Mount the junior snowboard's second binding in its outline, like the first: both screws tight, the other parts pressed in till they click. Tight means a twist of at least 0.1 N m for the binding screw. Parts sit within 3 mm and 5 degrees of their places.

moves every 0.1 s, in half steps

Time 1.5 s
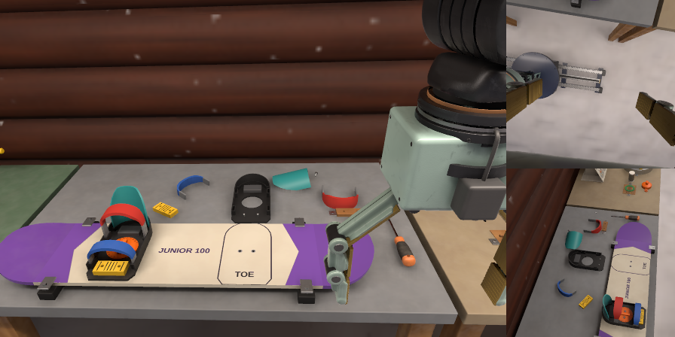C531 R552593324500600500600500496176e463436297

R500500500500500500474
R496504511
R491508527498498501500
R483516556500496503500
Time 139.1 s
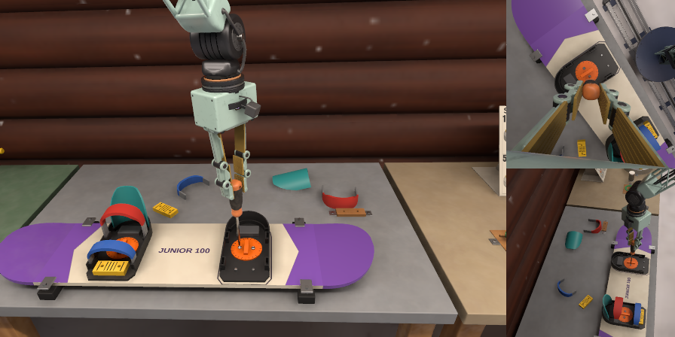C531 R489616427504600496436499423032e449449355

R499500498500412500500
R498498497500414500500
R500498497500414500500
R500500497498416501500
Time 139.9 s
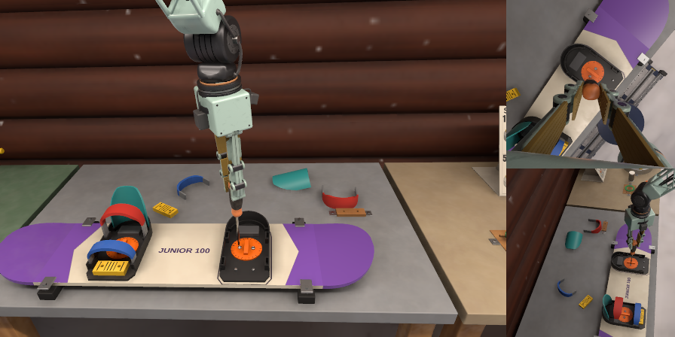C531 R489616426505600502550499413032e447447351

R502500499500422500500
R502500499500424500500
R502500499500424500500
R503500498500424500500
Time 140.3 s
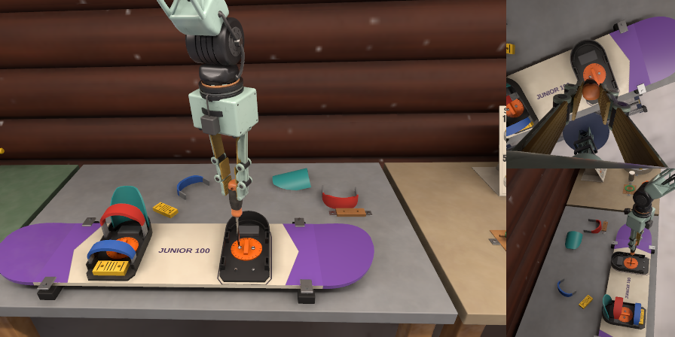C531 R489616425504600504588499452032e448446350

R503498498500424500500
R503498500500424500500
R501500502500424500500
R503500500500424500500
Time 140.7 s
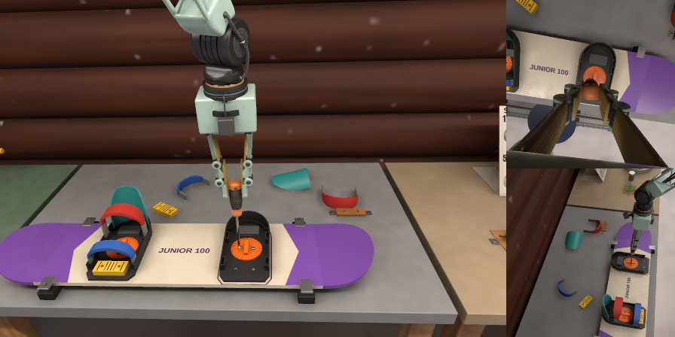C531 R490616425501600505600499505032e449446349

R503500500500424500500
R503500500500422500500
R503500500500422500500
R501500502500420500500
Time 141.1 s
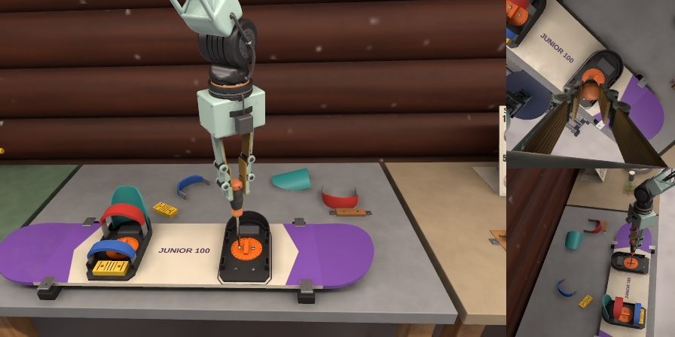C531 R490616425498600505582499557032e451447350

R501500502500418500500
R501500502500418500500
R501500502500418500500
R500500503500418500500
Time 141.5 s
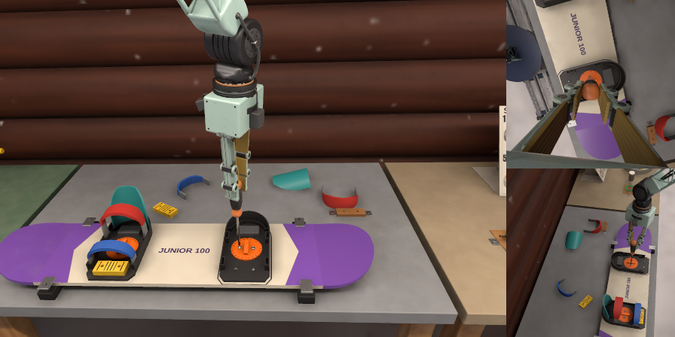C531 R490616426495600503536499593032e453448351

R500502503500442500500
R500500500500474500500
hold
hold
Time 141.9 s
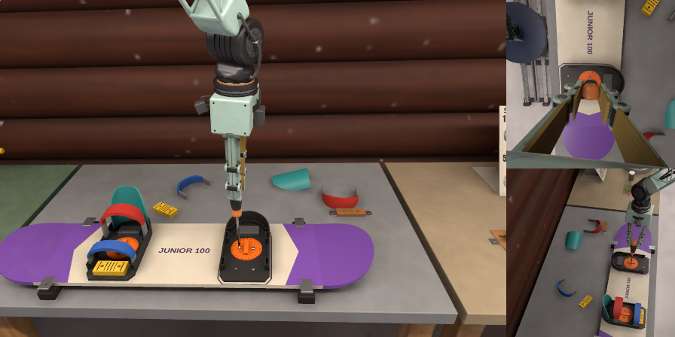C531 R490616426495600502518499598032e453449352

R501508502
R500512500501506502500
R502512499501534502500
R500504497500564500500
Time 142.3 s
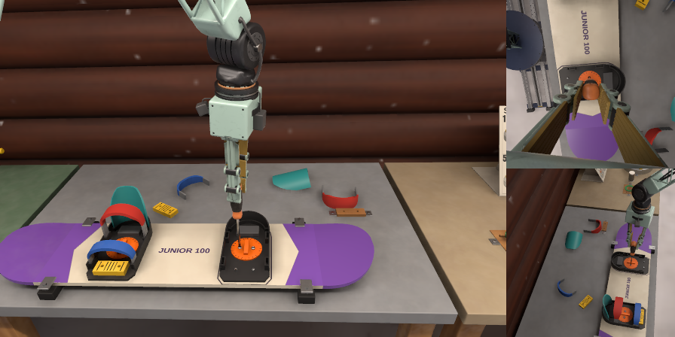C531 R491618426495600504533498594032e454449352

R498502497500580500500
R499502498500584500500
R499502498500582500500
R499502498498580501500
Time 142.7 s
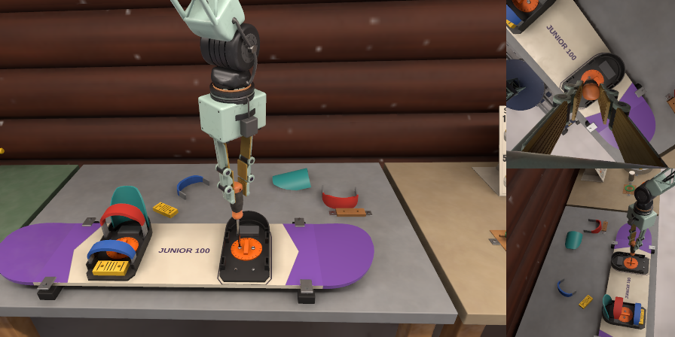C531 R490618425498600506580498560032e452448351

R497502500500580500500
R496502498500578500500
R497502500500576500500
R498502501500576503500
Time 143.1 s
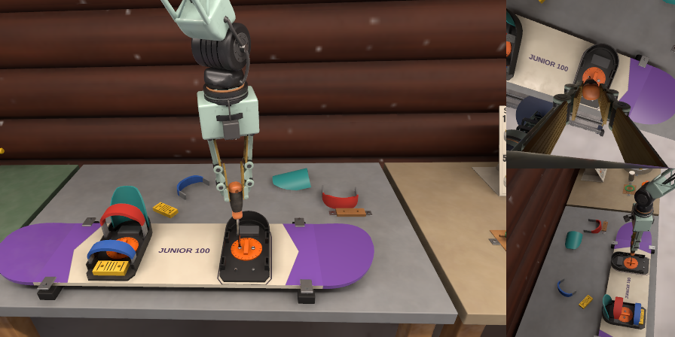C531 R490618425502600506600498508032e450447350

R500502500501576502500
R499502498501576502500
R498502501501576502500
R498502501500576500500
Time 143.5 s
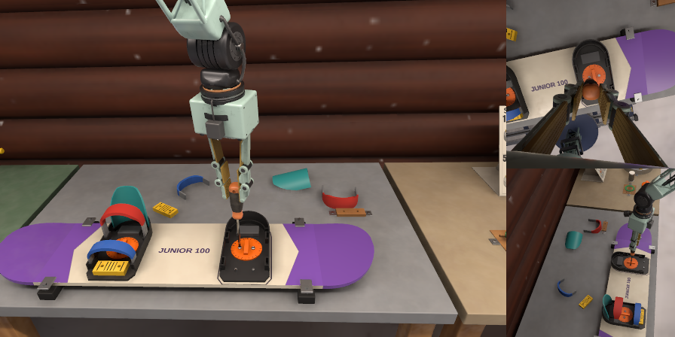C531 R489618425504600505589498455032e449447350

R497502502500576500500
R497502502501576502500
R498502501501576502500
R500502503501578502500
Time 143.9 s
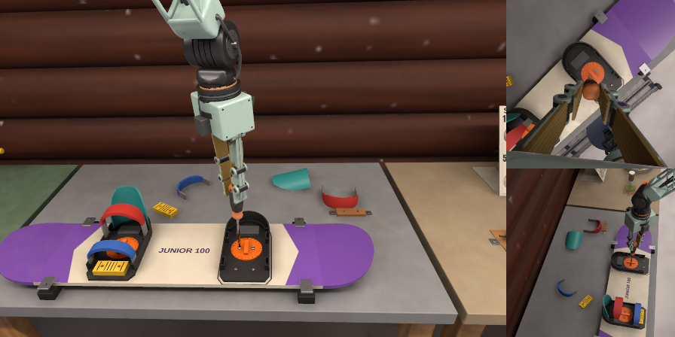C531 R489618426506600501552498415032e448447352

R500502503501580502500
R498502501501580502500
R498502501501582502500
R500502503501584502500
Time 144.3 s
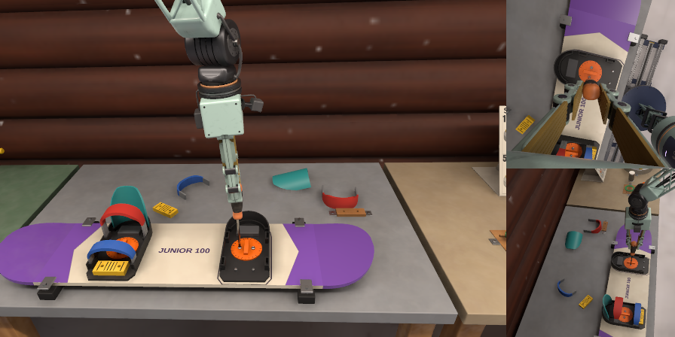C531 R489618426506600498496498400032e448449354

R500502503501584502500
R500502503501586502500
R500502503500588500500
R500502503502590499500
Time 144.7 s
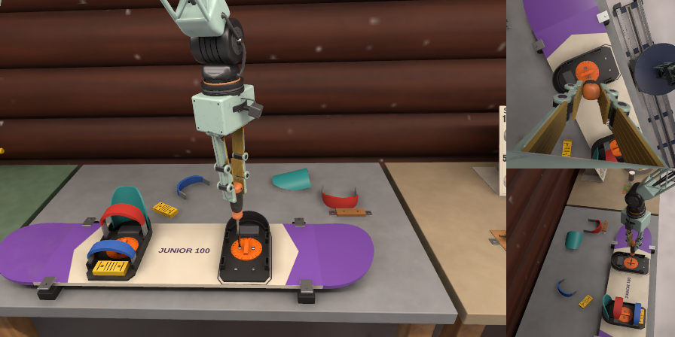C531 R489618427504600495445498416032e449450356

R501502502503590500500
R503502500501590502500
R503502500501590502500
R501502502500592500500
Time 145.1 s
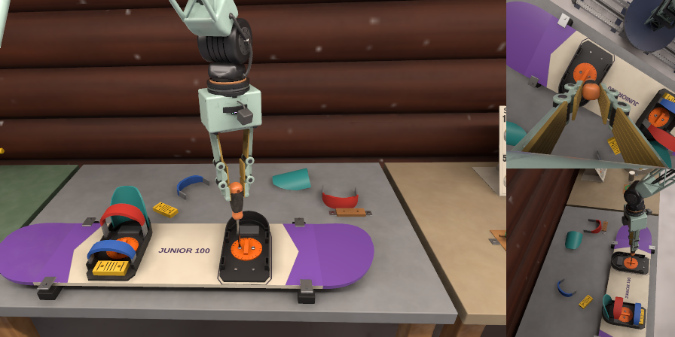C531 R490618427500600494403498474032e451451357

R503502500500594500500
R503502500500590500500
R502496499501560502500
R499490498500520500500
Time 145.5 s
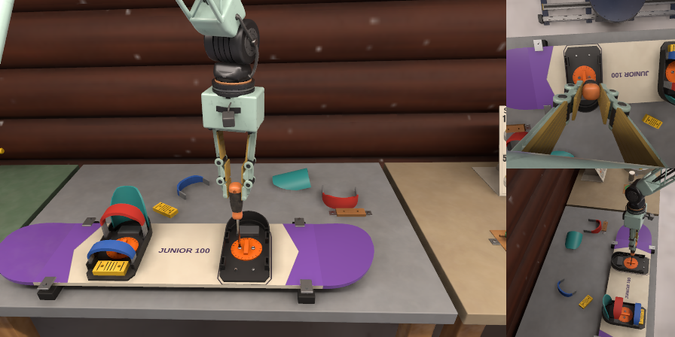C531 R490618427497600495403498526032e453451357

R498488501500470500500
R498492501500430500500
R497496500500410500500
R497498500500408500500
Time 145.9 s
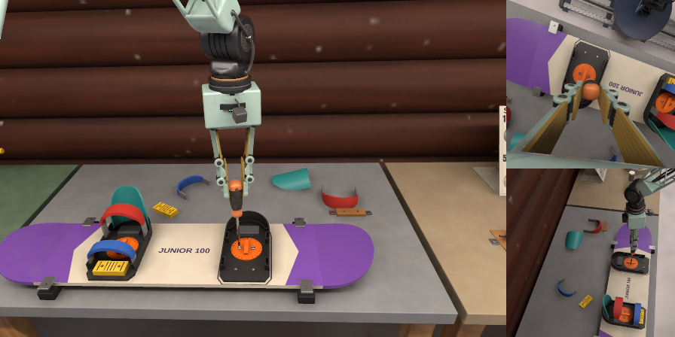C531 R489617427499600494403498477032e451451356

R497498500500410500500
R497500500500410500500
R499500498500410500500
R498500497500412500500
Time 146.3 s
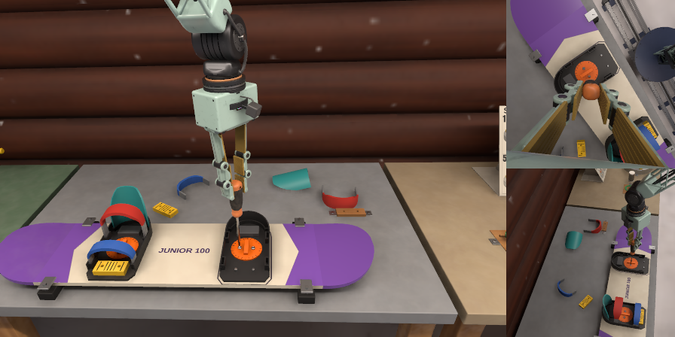C531 R489616427503600495436498423032e449450356

R498500497500412500500
R499500498500412500500
R500498497500414500500
R500498497500416500500
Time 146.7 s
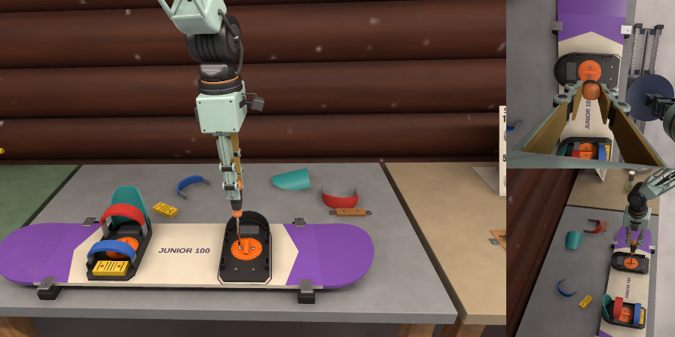C531 R489617426506600498493498400032e448448354

R500500497500416500500
R499500498500418500500
R502500499500420500500
R500498497500422500500
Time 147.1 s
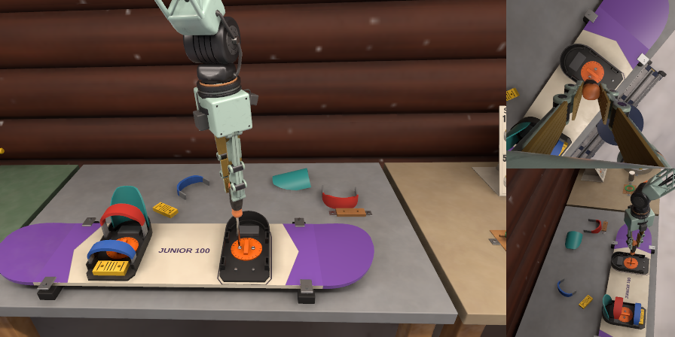C531 R489617426506600502550498413032e447447352

R502498499500422500500
R502500499500422500500
R503500498500424500500
R503500498500424500500
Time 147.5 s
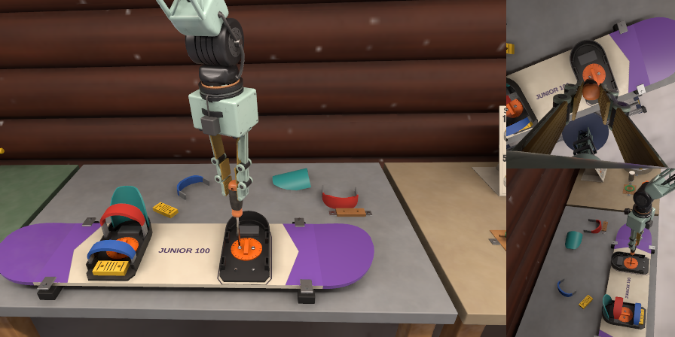C531 R489617425504600504588498453032e448446350

R502498499500424500500
R501500502500424500500
R503500500500424500500
R503500500500424500500
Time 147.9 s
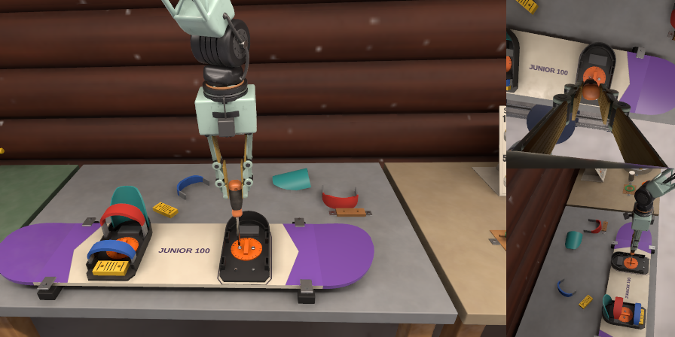C531 R490617425501600506600498506032e449446349

R503500500500424500500
R503500500500424500500
R503500500500422500500
R500500500500420500500
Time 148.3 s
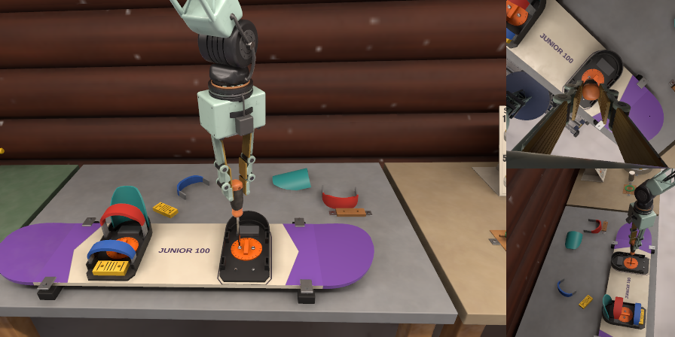C531 R490616425498600506582498558032e451447349

R501500502500420500500
R501500502500418500500
R502500503500416500500
R500500503500418500500
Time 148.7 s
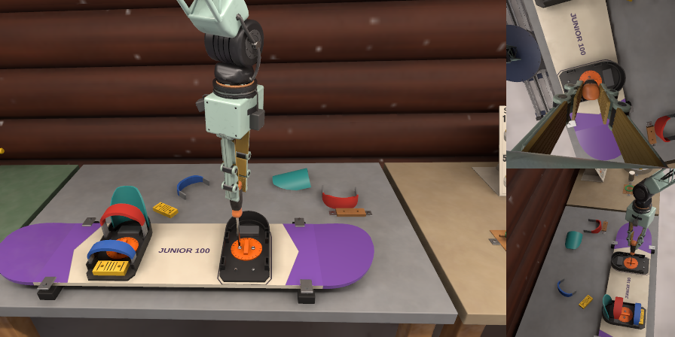C531 R490617426495600504535498593032e453448351

R501500502500442500500
hold
R500500500
R500500500500500500500
hold
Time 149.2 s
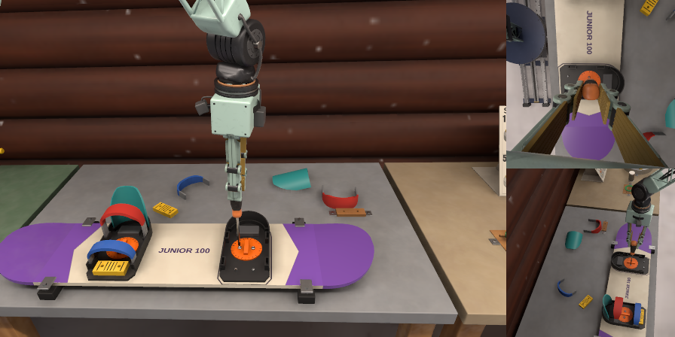C531 R490617426495600503518498598032e453449352

R500500500
R500506500
R500510500
R499510498502526499500
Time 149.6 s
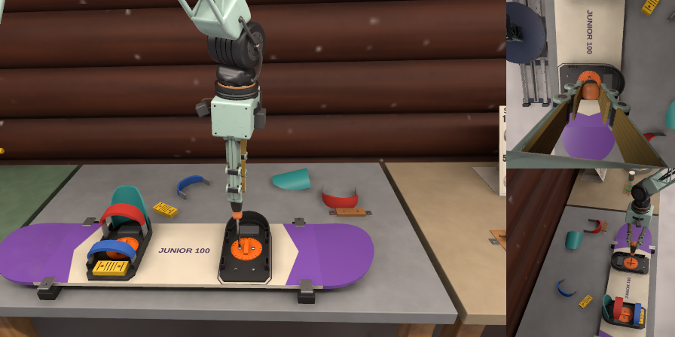C531 R491618426495600503519498598032e454449353

R498504497500560500500
R498502497500580500500
R499502498500582500500
R499502498500580500500
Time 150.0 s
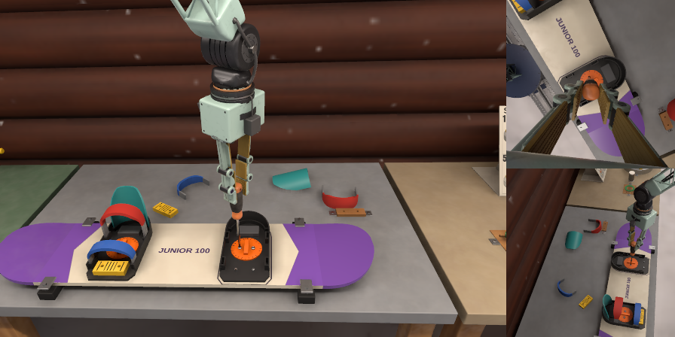C531 R490618425498600505568498574032e452448351

R499502498500578500500
R497502500500578503500
R497502500501578502500
R497502500500578500500
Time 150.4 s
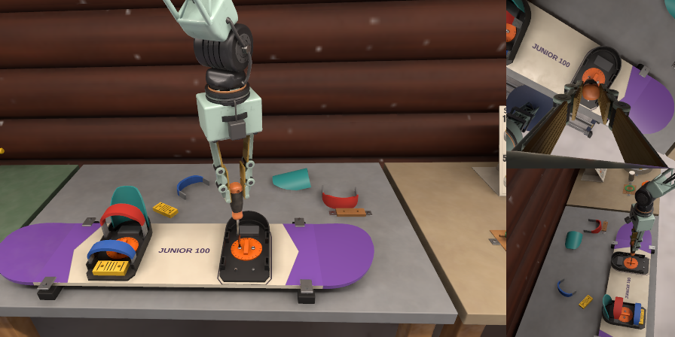C531 R490618425501600506597497526032e451447350

R498502501500576503500
R500502500500576503500
R500502500501576502500
R497502500501576502500
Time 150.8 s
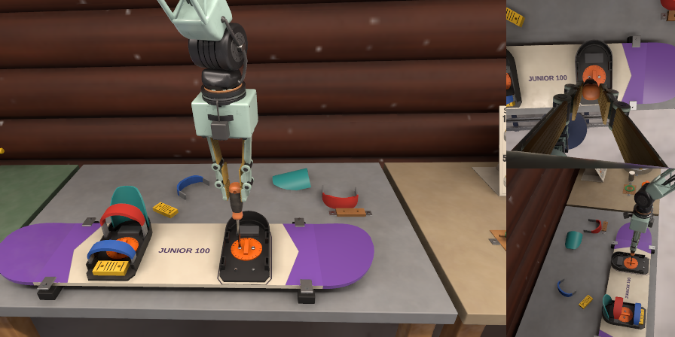C531 R489618425504600505596498472032e449447350

R497502502500576500500
R497502502500576503500
R497502500501576502500
R498502501501576502500
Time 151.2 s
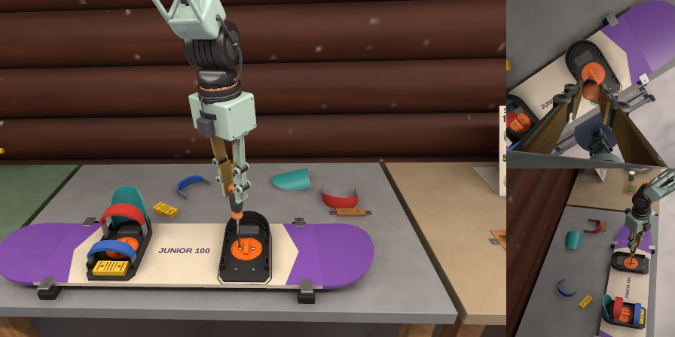C531 R489618425506600503567498426032e448447352

R498502501501578502500
R500502503500580503500
R498502501501580502500
R498502501501582502500
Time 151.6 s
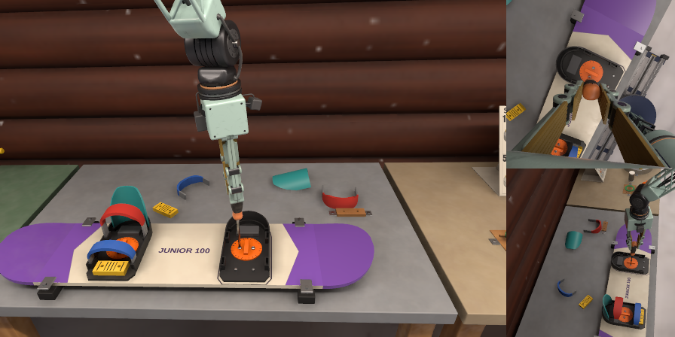C531 R489618426506600499516498401032e448448353

R498502504500584500500
R500502503500584500500
R501502502501586502500
R501502502501588502500
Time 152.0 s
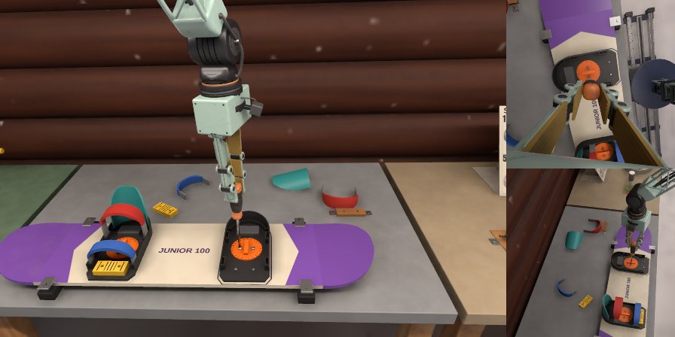C531 R489618426505600496457498410032e449449356

R501502502501590502500
R500502503500592500500
R501502502500592500500
R502502499501592502500
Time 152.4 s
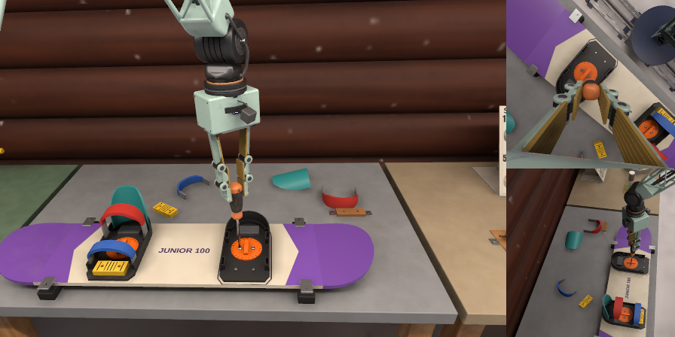C531 R489618427501600494411499455032e450451357

R503502500501594502500
R502502499500594500500
R501502502500592500500
R500498500500566500500
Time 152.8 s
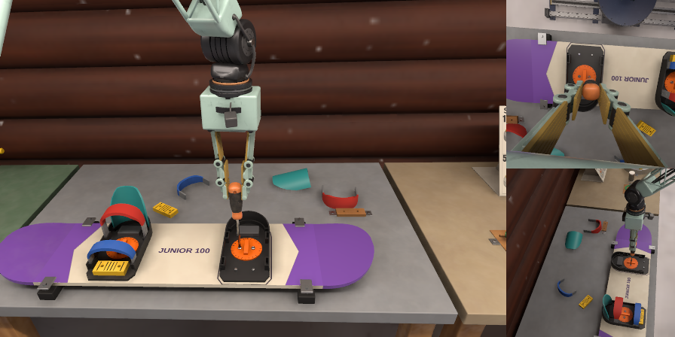C531 R490618427498600495402499519032e452451357

R500492500501530502500
R500488500500480503500
R498490501498436501500
R498496501500412500500
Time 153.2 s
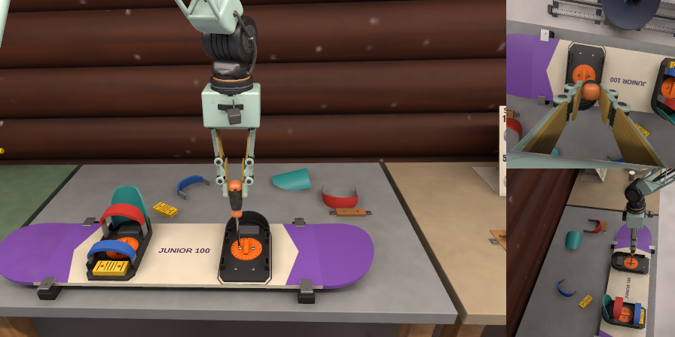C531 R490617427498600494400498497032e452451356

R496498501500406500500
R498498497502406499500
R499500498500408500500
R499500498500410500500
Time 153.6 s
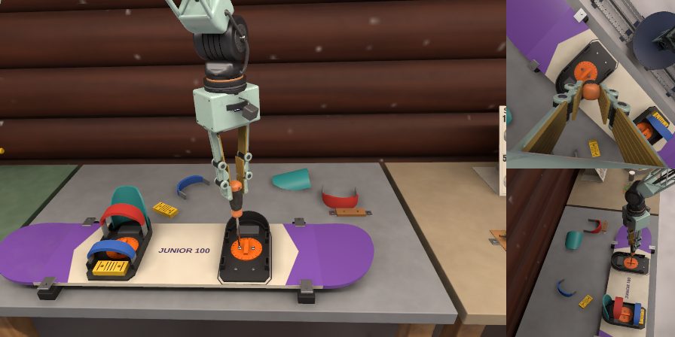C531 R489617427502600495424498435032e450450356

R499500498500412500500
R498500497500414500500
R498498497500414500500
R499498498500414500500
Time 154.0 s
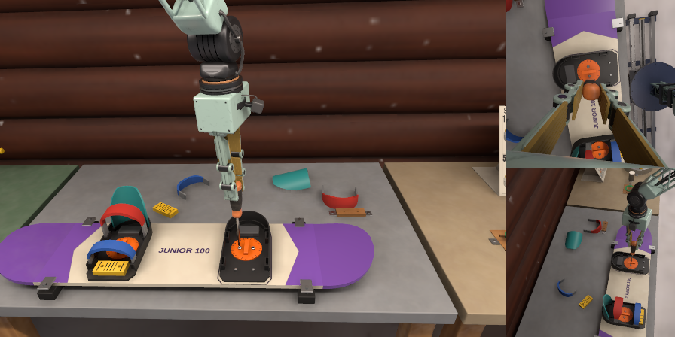C531 R489617426505600497476498403032e448449354

R500498497500416500500
R500500497500416500500
R500500497500418500500
R502500499500418500500
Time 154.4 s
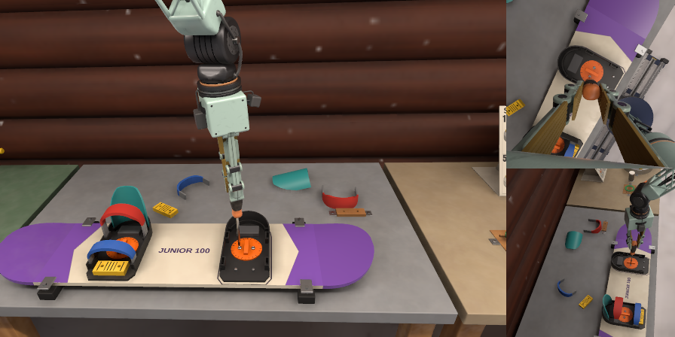C531 R489617426506600501535499406032e448447352

R502500499500420500500
R502500499500422500500
R500498497500424500500
R500498497500424500500
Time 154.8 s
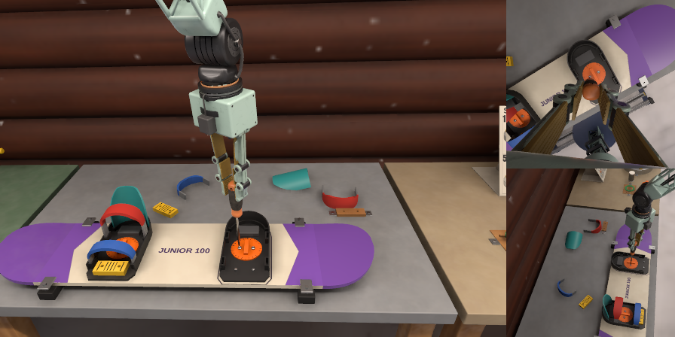C531 R489617425505600504580498440032e448447351

R503500498500424500500
R504502499500424500500
R503502500500442500500
R501500502500472500500
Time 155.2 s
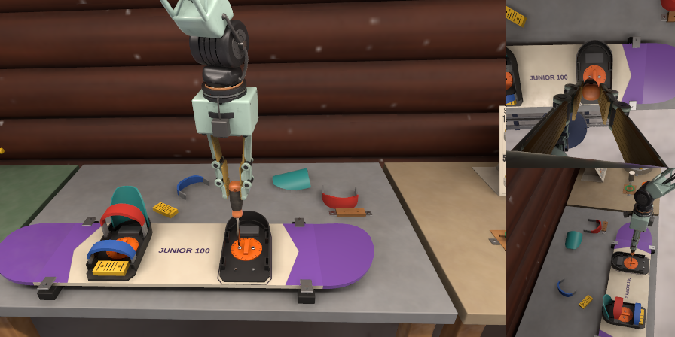C531 R490617425502600505598499481032e449447350

hold
R500500500
R500500500500500500500
R500504500
R500510500
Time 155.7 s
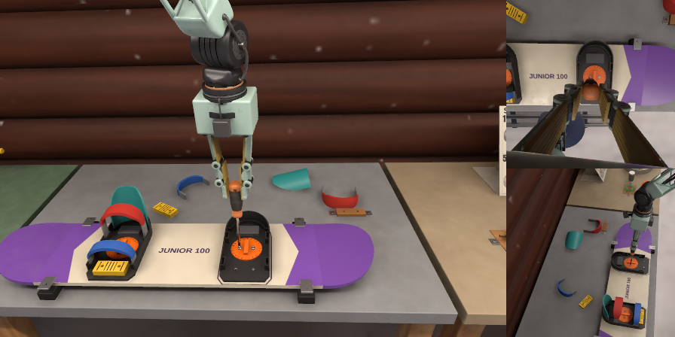C531 R490617425502600505598498482032e449447350

R500512500500518500500
R499506498500546500500
R497502500500568500500
R497502500500574500500
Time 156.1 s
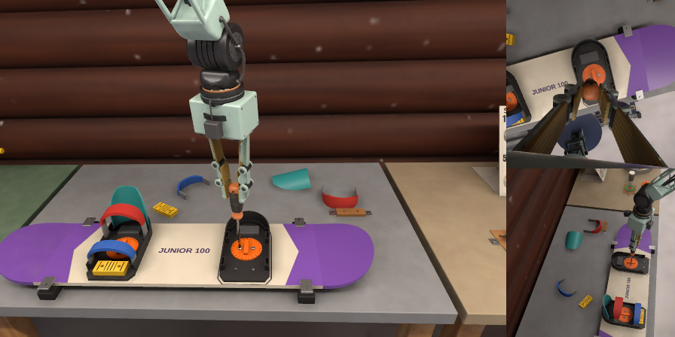C531 R489618425505600504587498450032e449447351

R498502501500576500500
R498502501501576502500
R498502501501578502500
R500502503501578502500
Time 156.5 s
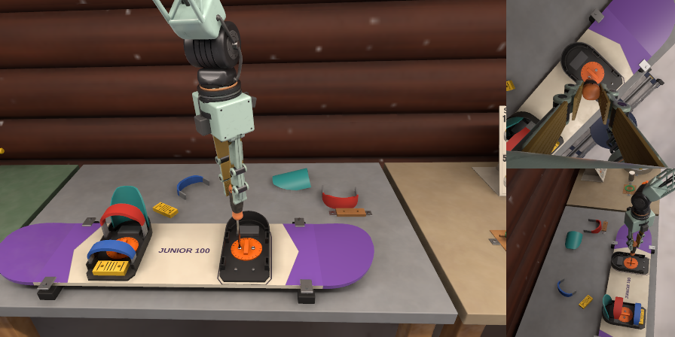C531 R489618426506600501547498412032e448448352

R500502503500578500500
R500502503501580502500
R500502503501582502500
R498502501501582502500
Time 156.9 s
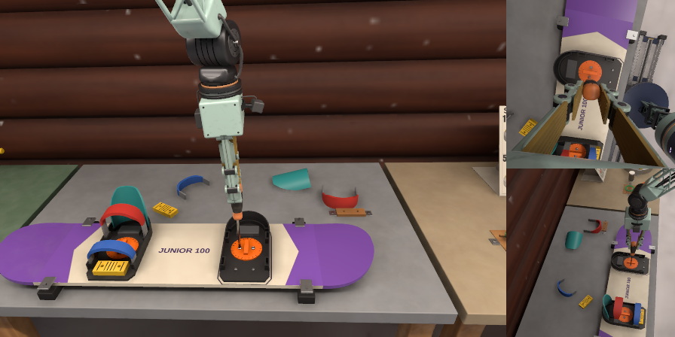C531 R489618426506600498492498400032e448449355

R500502503500584500500
R500502503500586500500
R501502502501586502500
R501502502503588500500
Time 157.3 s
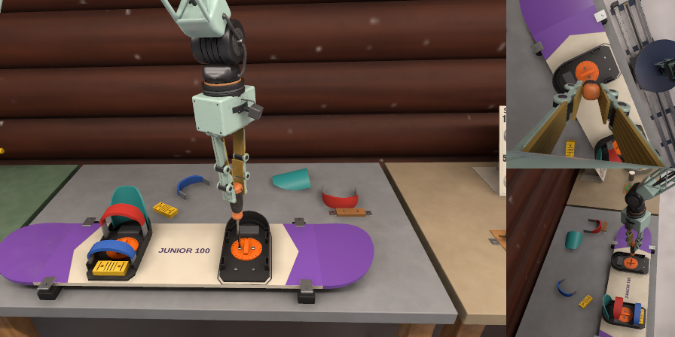C531 R489618427503600495435498424032e449450357

R501502502500592500500
R501502502500592500500
R503502500500592500500
R502502499503594500500
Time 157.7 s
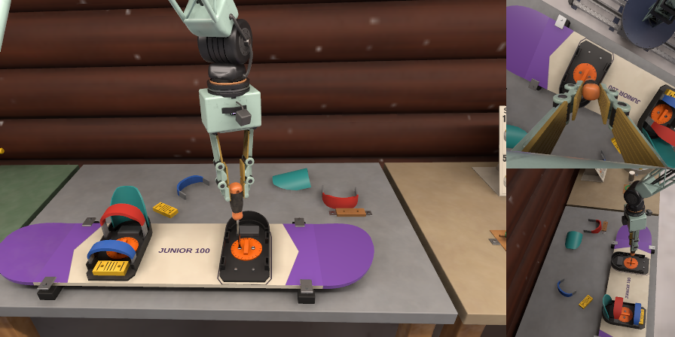C531 R490619427500600494402498479032e451451358

R503502500500592500500
R503502500500562500500
R500502500500526500500
hold
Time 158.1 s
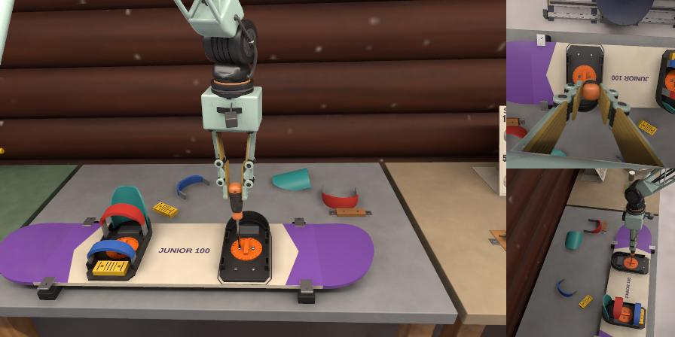C531 R490619427498600495401499515032e453451357

hold
R501494502
R500490500501496502500
R500488500500464500500
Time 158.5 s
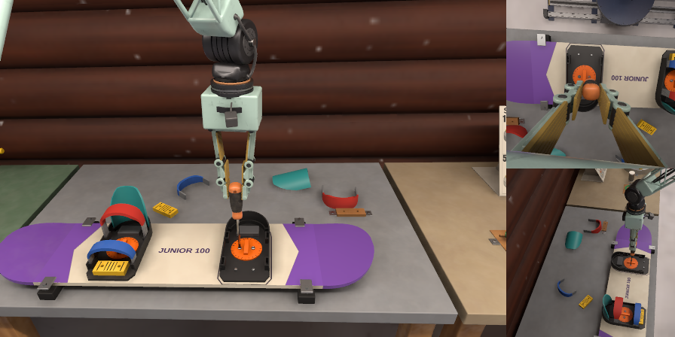C531 R490618427498600495401498512032e452451357

R497488500500430500500
R497496502499412498500
R497498500499408498500
R497500500500408500500
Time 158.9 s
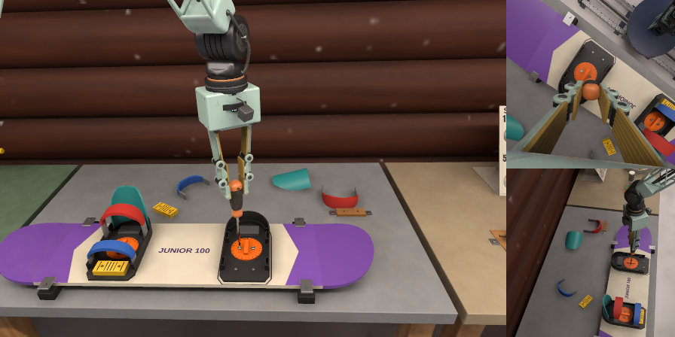C531 R489617427502600494413499451032e450450356

R498500497498408501500
R498500497500412500500
R499500498500412500500
R499500498500412500500
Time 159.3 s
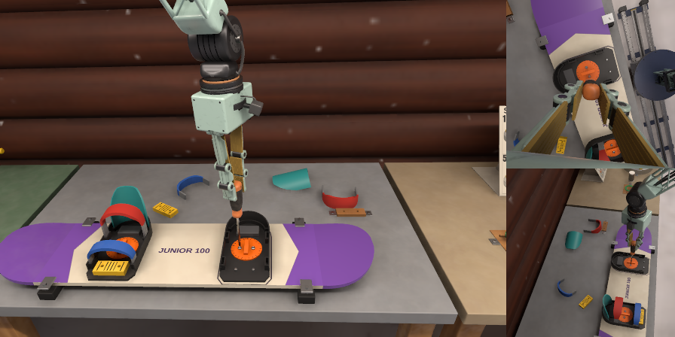C531 R489617426505600496460499408032e448449355

R499502498500416500500
R499502498498442501500
R499500498500474500500
hold
